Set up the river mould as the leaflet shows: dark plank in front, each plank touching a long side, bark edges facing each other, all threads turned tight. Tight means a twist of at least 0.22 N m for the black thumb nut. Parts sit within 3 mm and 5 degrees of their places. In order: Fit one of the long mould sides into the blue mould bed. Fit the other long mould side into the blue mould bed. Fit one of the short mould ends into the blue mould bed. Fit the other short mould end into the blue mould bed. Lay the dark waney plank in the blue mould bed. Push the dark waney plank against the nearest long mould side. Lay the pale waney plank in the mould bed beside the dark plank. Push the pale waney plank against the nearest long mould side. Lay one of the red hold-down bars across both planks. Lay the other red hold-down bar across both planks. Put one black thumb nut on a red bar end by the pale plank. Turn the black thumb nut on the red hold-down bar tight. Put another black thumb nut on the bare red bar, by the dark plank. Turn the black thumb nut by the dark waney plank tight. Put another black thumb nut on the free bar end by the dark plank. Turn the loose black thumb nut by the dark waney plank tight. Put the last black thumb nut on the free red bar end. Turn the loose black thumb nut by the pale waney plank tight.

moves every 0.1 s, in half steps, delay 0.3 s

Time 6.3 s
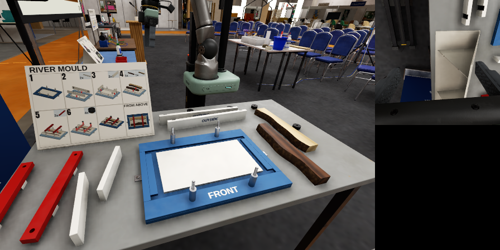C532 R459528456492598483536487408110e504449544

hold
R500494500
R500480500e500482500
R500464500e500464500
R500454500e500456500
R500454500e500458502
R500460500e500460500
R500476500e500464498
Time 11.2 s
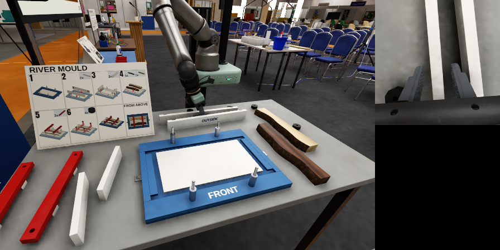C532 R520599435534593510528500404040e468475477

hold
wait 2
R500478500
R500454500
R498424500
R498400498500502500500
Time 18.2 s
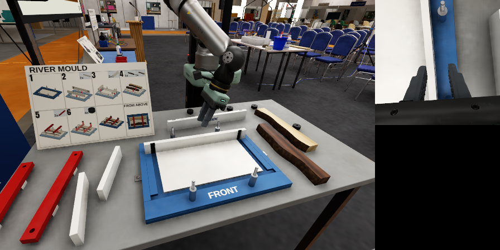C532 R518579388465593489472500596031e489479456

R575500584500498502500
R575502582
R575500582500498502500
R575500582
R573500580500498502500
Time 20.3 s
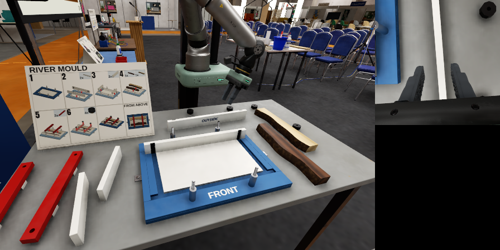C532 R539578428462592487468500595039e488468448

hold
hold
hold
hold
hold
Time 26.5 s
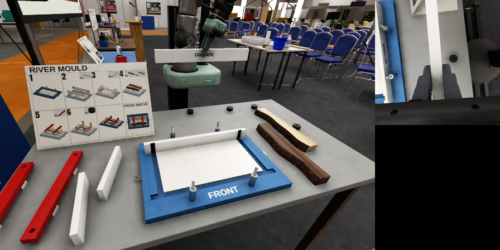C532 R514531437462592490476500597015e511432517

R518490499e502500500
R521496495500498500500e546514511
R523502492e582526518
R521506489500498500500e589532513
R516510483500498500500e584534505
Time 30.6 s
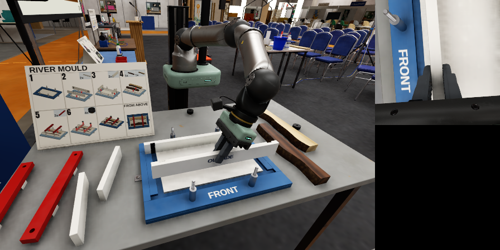C532 R522588340461592490472499596015e543516435

R503510495
hold
hold
hold
hold
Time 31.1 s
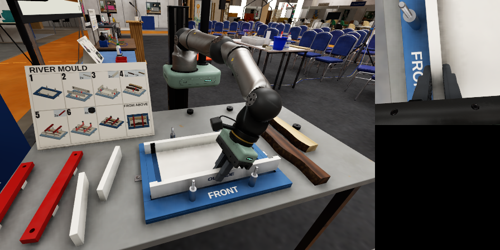C532 R522593335462592489472499596015e534525430

hold
R500500500
R498504498500502500500
R498508498
R500510500
R502510500
R500512500
R500508500
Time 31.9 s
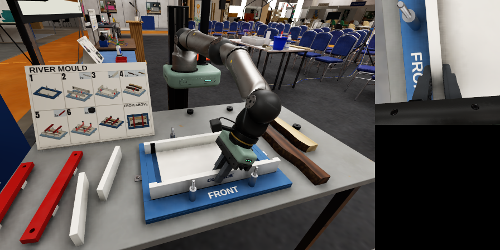C532 R522595335462592490473499596015e533527429

hold
hold
R500502500500500500516
R500500500
hold
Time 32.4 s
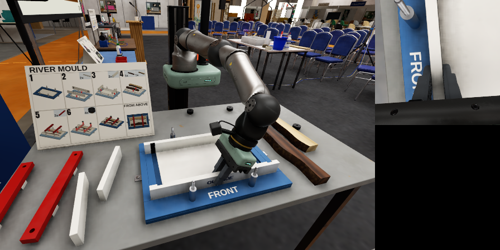C532 R522596335462592490473500596015e532528429

hold
hold
hold
R500478500
R498456500500498500500
R490444498500486500500
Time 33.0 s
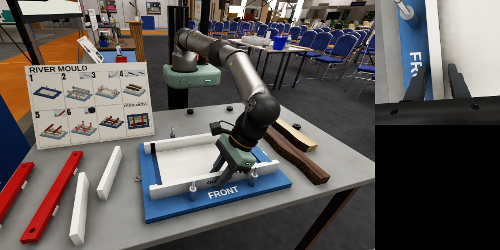C532 R522596335462592489473500596031e532528429

R479444495500470500500e538436523
R469454493498454502500e543432528
R462468490498444502500
R458480488498438502500
R458488488498436502508
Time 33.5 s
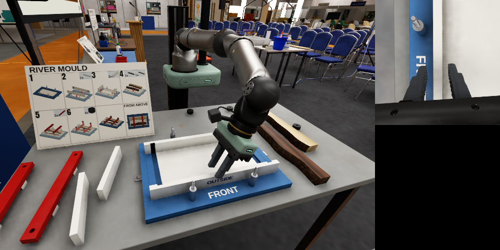C532 R519584334464592483457500590031e540513434

R460492490498436502500
R460494490498436502500
R458494492496436501500
R460496492498436500500
R460494492498436500500
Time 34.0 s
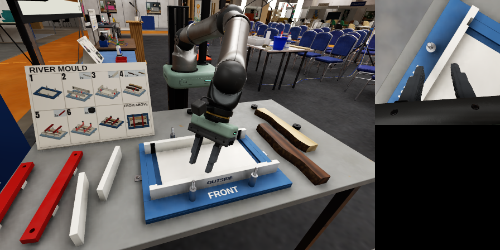C532 R508580331479591464414500551039e534495436

R463494494498436500500e405468490
R463492496498438500500
R467494495498442498500
R471496496498454498500
R479496497498468498500
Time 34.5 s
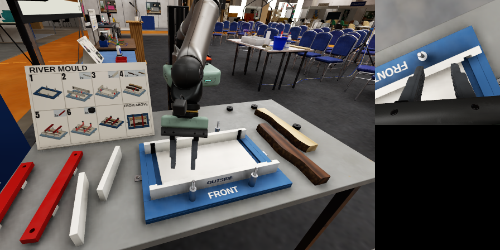C532 R497579329503590456400500493039e510484433

R494498499500484500500
R496500501500496500500
hold
hold
hold
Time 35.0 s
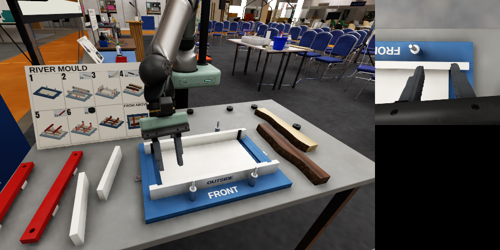C532 R492578328517589458407500463039e498485432

B500493500
B500481500
R498502498 B500467500
B500455499
B500447499
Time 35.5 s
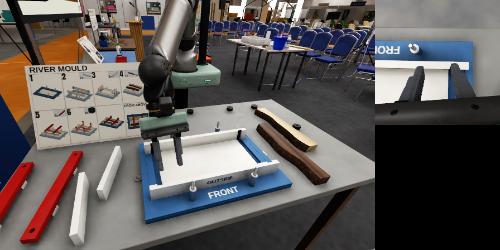C532 R490578328517589458407500463039e494485431

B500442499
B500439500
B500440500
B500445499
B500453499
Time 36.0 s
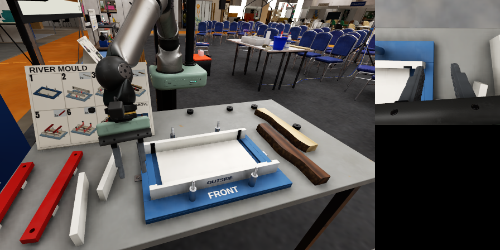C532 R463578320517589458407500463039e466485423

B500463500
B500476500
B500489500
hold
hold
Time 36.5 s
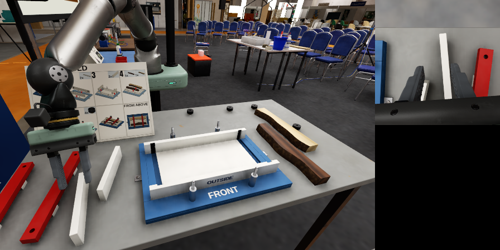C532 R437578313517589458407500463039e443485417

hold
hold
hold
R502522500
R502548500
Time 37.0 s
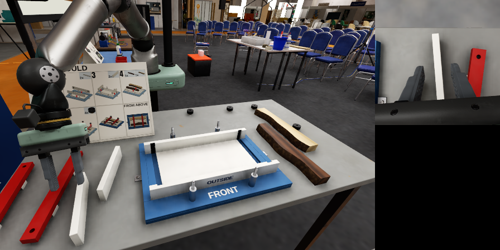C532 R436578313517589458407500463039e443485417

R502572500
R502578502
R502572502
R500554500
R498530500
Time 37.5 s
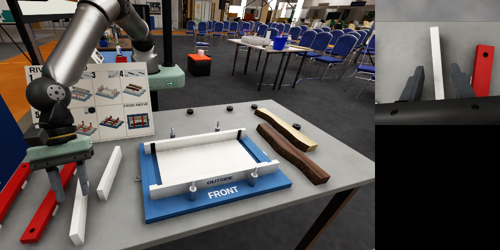C532 R437592313517589458407500463039e441492413

hold
hold
R500498500500500500461
hold
hold
hold
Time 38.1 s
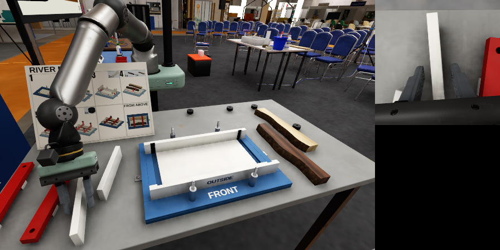C532 R437599313517589458407500463039e440497412

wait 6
R502500500
hold
hold
hold
R500480500
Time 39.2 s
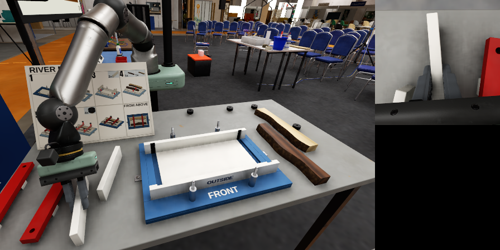C532 R437599313517589458407500463015e440497412

R502456502
R514426510
R530414522500502500500
R557424540500504500500
R579448557502506500500e562426545
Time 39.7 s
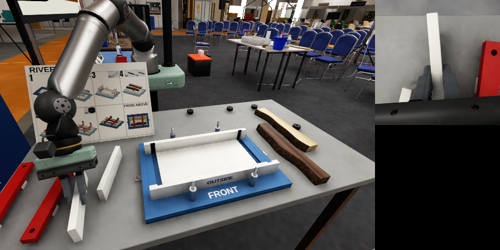C532 R438590314517589458407500463015e442490414

R591472565502506500500e567438544
R595490568500506500500
R595500568500506502500
R593502565502506502500
R584506558502504500500
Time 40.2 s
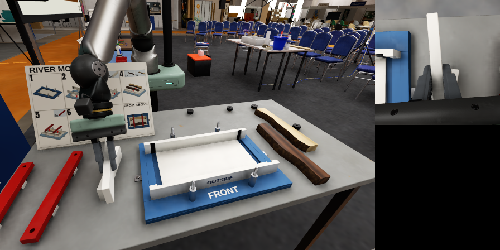C532 R459578328515589457405500468015e456471426

R566512547500504500500
R541518530
R518520513
R505516503
hold
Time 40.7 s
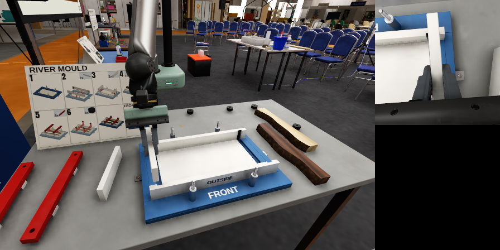C532 R479580342512589456404500472015e469466434

hold
hold
R500502500
R498504502500498500500
R498508502
R498510500
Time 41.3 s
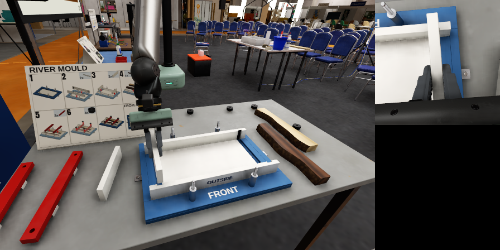C532 R480583343512589457404500472015e469467433

R500510500
R500510500
R500512500
R500510500
R500508500
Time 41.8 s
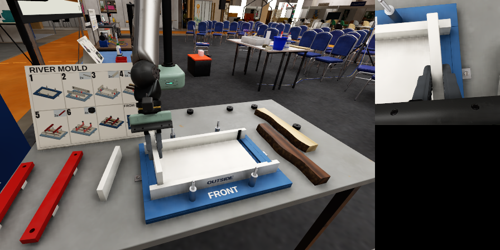C532 R479585343513589457404500472015e468468432

R500510500
R500510500
R500510500
R500510500
R500510500500498498500
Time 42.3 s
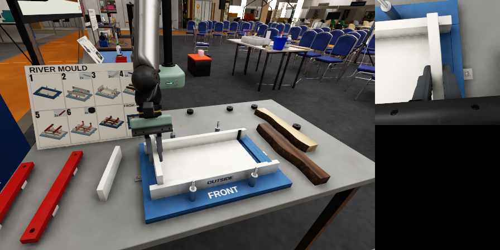C532 R479588343513589457404500472015e467470430

R500510500
R500510500
R500510500
R500510500
R500510500
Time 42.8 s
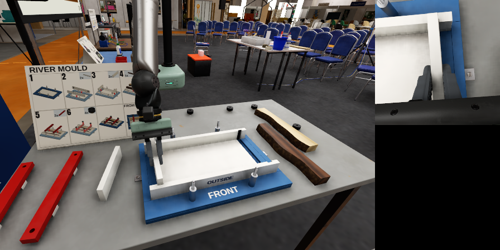C532 R479591343513589456404500472015e466471428

R500510500
R500510500
R500510500
R500510500
R500512500
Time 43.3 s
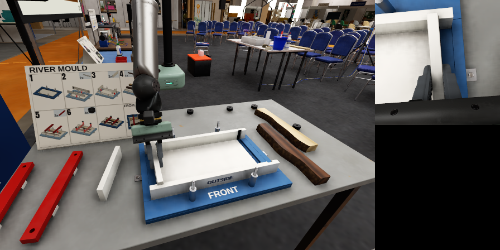C532 R479594343513589457404500472015e465473427

R500508500
R500504500500496500500
hold
hold
R500500500500498502517
hold
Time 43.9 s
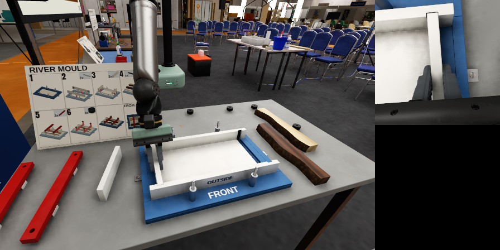C532 R479596343513589456404501472015e464474426

hold
hold
hold
hold
hold
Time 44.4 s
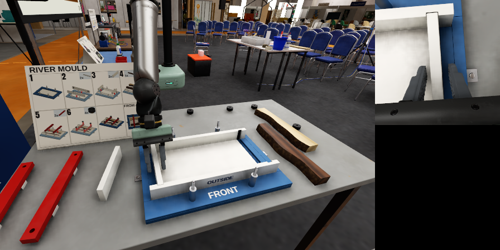C532 R479596343513589457404500471032e465474426

R500480500
R500458500
R498434500
R490424500500502500500
R469436499502506500500e509466531
R443460497502512500500e494480517
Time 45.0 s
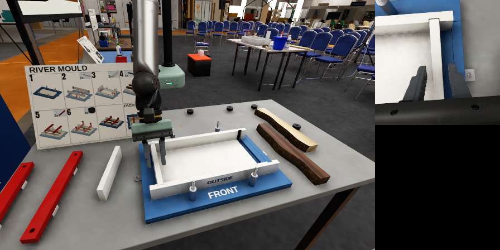C532 R479588343513589457404500471032e466469430

R416482493502516500500e476488502
R398496493502518500508
R394502494502520500500
R402506495502518502500
R429520497500514502500
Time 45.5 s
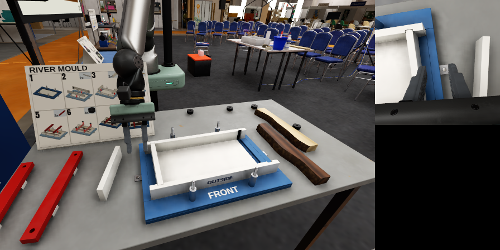C532 R462578342508590457402501482040e462463433

R457536496500508500500
R480544499
R492540499
R500526502
hold
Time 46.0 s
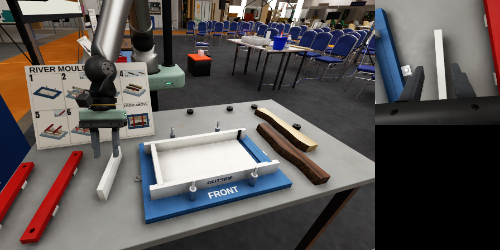C532 R445585341504590457400501493040e454467429

hold
R500500500
R500504500
R500522500
R500542500
R500552500
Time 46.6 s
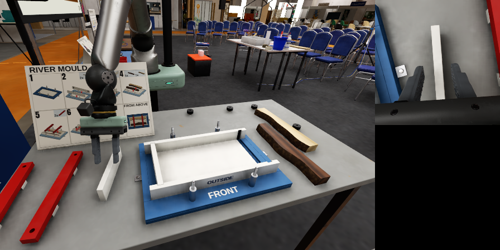C532 R445588341504590457400500493040e453469427

R500546500
R498528500
hold
hold
hold
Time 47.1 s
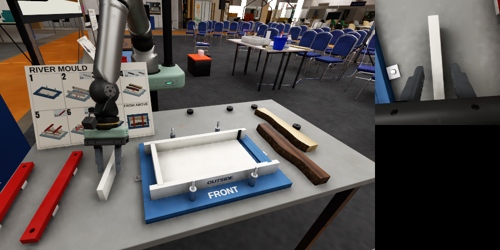C532 R445599341504590457400500493040e448475422

R502500500500500500461
hold
hold
hold
hold
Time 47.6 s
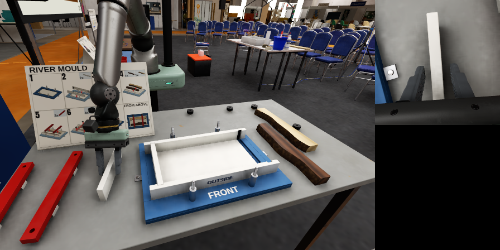C532 R444599341503590457400500493015e448475422

hold
R500480500
R504458501
R523438507
R550432511500498500500
R581442516500496502500
R603460523500494502500e588478543
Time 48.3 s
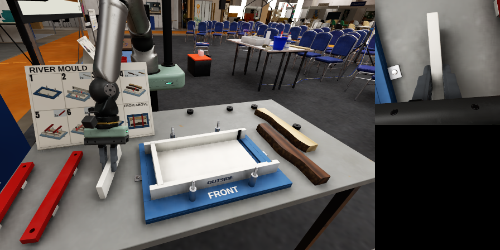C532 R445593341504590457400500493015e452470426

R613476525500494500500e585490540
R615486523500494500500
R615494525500494500500
R617498527500494500500
R615496525500494500500
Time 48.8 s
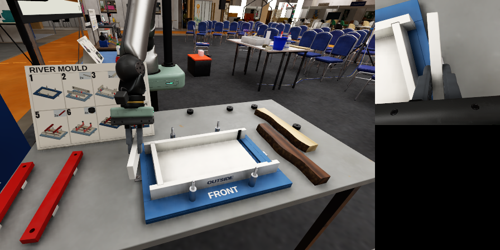C532 R471581347505590457401500488015e474465437

R617496525500494500500
R617496525500494500500
R615498525500494500500
R615496525500494500500
R615496525500494500500e565532545
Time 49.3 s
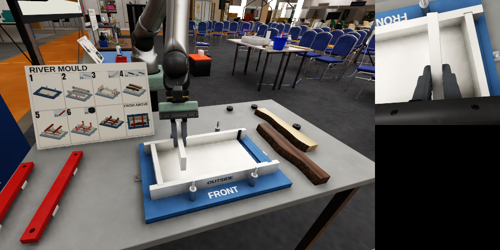C532 R503580354508590458402500483015e494468448

R615496525500494500500e563536543
R615498525500494500500e554536538
R609498524498494500500e548536533
R603500523500494498500e543540528
R590504521500494498500e536538521
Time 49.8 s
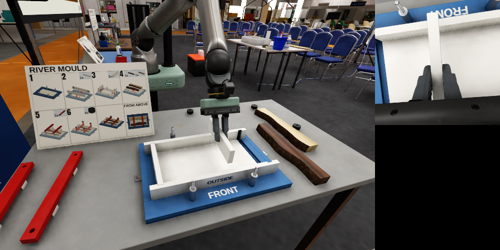C532 R535579361510590458403500477015e511477459

R571506515
R542510510500498500500
R517516504500498500500
R504512499
R502504500
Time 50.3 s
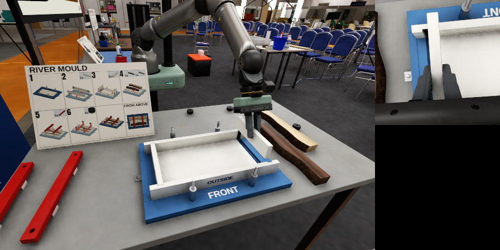C532 R559580366512590458404500473015e520487464

hold
hold
hold
R498500500
R498504500500498500500
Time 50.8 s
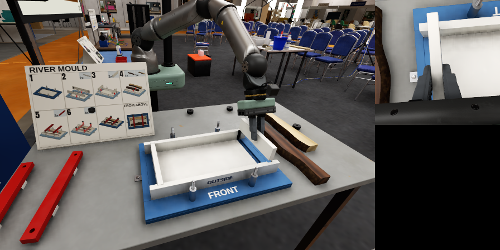C532 R560583366512590458404500472015e520488464

R498508502
R498508500500498500500
R500508500
R500510500
R500512500
R500514498
